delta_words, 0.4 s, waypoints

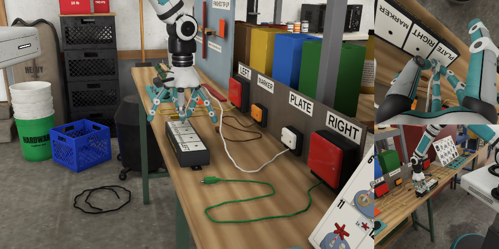R -12 344 1045, 1 100 0, 10 0 99, 13, tips 0 -11 145, 91 -30 144, 4 13 146, -11 14 144, -92 -30 143. Base. Camera 413, 0 34 94, 100 0 0

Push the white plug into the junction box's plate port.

R left 3 down 1 away 1 tipaway 0 close 13t500508495i498501501m497488494r503497498l503501502
